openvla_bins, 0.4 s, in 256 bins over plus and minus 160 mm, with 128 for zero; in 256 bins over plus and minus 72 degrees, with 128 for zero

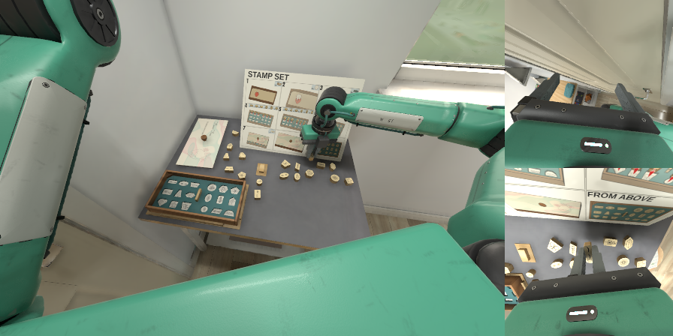R 218 -52 665, 0 61 79, 100 -4 4, 13. L -329 -156 -135, -66 75 9, 0 -11 99, 110. Base. Head -12 52. Camera 565, 0 -61 -79

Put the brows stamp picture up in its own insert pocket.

59 137 120 128 113 109 20 128 128 128 128 128 128 255 128 128 128 128 128
